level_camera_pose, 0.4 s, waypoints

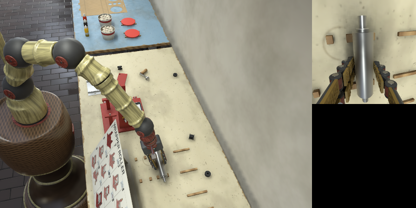R 61 1141 643, 27 96 -5, 93 -25 25, 39. Base. Camera 1176, 3 74 67, 100 -4 0
R515785411527596495593475525039 B500500500

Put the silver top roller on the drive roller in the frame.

R503757429537593494590465525028
